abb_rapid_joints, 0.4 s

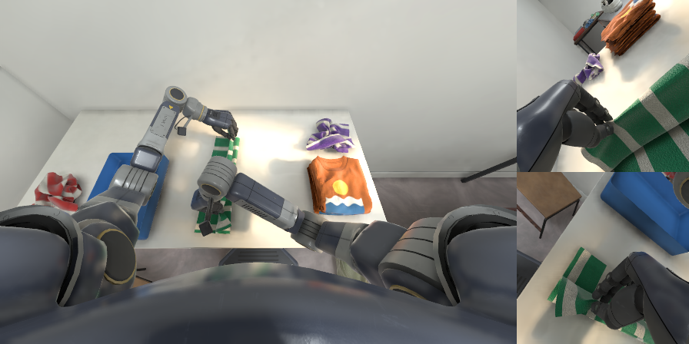R joints -38 26 -26 98 19 -101 -14, 251 139 85, -2 -28 -96, 8 96 -28, 0, tips 15 31 124, 21 47 124, 4 46 124, -13 47 122, -27 49 109. L joints 27 52 -46 51 -92 86 90, 559 111 85, 5 -29 -96, 10 95 -28, 0, tips 16 -39 125, 21 -54 126, 5 -50 127, -13 -47 122, -28 -49 109. Torso joints 603. Base. Head 0 62. Camera 98 2 645, 47 0 -88, 0 -100 0
T_ROB_R: MoveAbsJ [-38.2,25.7,-26.5,98.4,18.7,-101.0,-14.3], vmax, fine, tool0;
T_ROB_R: g_MoveTo 0.3;
T_ROB_R: Set_thumb [14.5,30.9,123.6];
T_ROB_R: Set_index [20.7,47.0,124.5];
T_ROB_R: Set_middle [4.4,45.5,124.4];
T_ROB_R: Set_ring [-12.6,47.1,121.9];
T_ROB_R: Set_little [-27.2,49.4,109.5];
T_ROB_L: MoveAbsJ [26.9,52.1,-46.5,50.8,-91.8,86.2,89.6], vmax, fine, tool0;
T_ROB_L: g_MoveTo 0.0;
T_ROB_L: Set_thumb [16.1,-39.4,124.8];
T_ROB_L: Set_index [21.1,-53.7,126.4];
T_ROB_L: Set_middle [5.4,-50.1,126.6];
T_ROB_L: Set_ring [-12.7,-46.6,122.0];
T_ROB_L: Set_little [-27.6,-48.9,109.5];
Set_torso [602.9];
Set_base [0.0,0.0,0.0];
Set_head [-0.1,61.9];

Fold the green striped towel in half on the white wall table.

T_ROB_R: MoveAbsJ [-28.7,10.8,-23.9,113.6,19.1,-97.5,-25.4], vmax, fine, tool0;
T_ROB_R: g_MoveTo 0.0;
T_ROB_R: Set_thumb [19.4,66.3,107.6];
T_ROB_R: Set_index [18.6,27.4,113.9];
T_ROB_R: Set_middle [5.1,36.7,119.1];
T_ROB_R: Set_ring [-12.6,47.8,121.8];
T_ROB_L: MoveAbsJ [20.2,54.2,-51.1,54.5,-97.4,81.1,101.7], vmax, fine, tool0;
T_ROB_L: Set_thumb [20.0,-78.1,103.7];
T_ROB_L: Set_index [19.3,-30.2,114.8];
T_ROB_L: Set_middle [4.9,-36.6,118.8];
T_ROB_L: Set_ring [-12.7,-47.1,122.0];
T_ROB_L: Set_little [-27.7,-49.4,109.5];
Set_base [-0.1,-0.1,0.0];
